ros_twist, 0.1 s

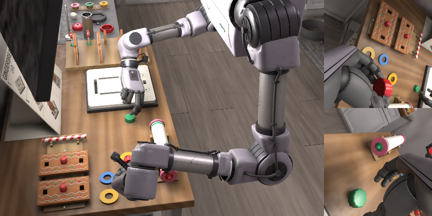R 285 -272 923, 35 10 -93, -28 96 0, 60, tips 15 9 125, 24 84 125, 5 84 125, -11 40 66, -27 38 59. L 347 132 1033, -36 -91 -21, -57 4 82, 31, tips 15 -24 125, 23 -70 125, 5 -70 125, -12 -43 56, -28 -40 50. Base. Camera 459 1032 1926, -17 -77 -61, -98 22 0

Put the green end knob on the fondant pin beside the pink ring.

right_twist: {linear: {x: 0.000, y: 0.000, z: -0.060}, angular: {x: 0.00, y: 0.00, z: 0.00}}
right_gripper: {position: 0.056}
right_thumb: {thumb_x: 0.001, thumb_y: 0.023, thumb_z: 0.000}
right_index: {index_x: -0.006, index_y: -0.033, index_z: 0.000}
right_middle: {middle_x: 0.000, middle_y: -0.025, middle_z: 0.000}
right_ring: {ring_x: 0.000, ring_y: 0.000, ring_z: 0.000}
right_little: {little_x: 0.000, little_y: 0.000, little_z: 0.000}
left_twist: {linear: {x: 0.000, y: 0.000, z: 0.000}, angular: {x: 0.00, y: 0.00, z: 0.00}}
left_gripper: {position: 0.015}
left_thumb: {thumb_x: 0.000, thumb_y: 0.000, thumb_z: 0.000}
left_index: {index_x: 0.000, index_y: 0.000, index_z: 0.000}
left_middle: {middle_x: 0.000, middle_y: 0.000, middle_z: 0.000}
left_ring: {ring_x: 0.000, ring_y: 0.000, ring_z: 0.000}
left_little: {little_x: 0.000, little_y: 0.000, little_z: 0.000}
cmd_vel: {linear: {x: 0.000, y: 0.000}, angular: {z: 0.00}}
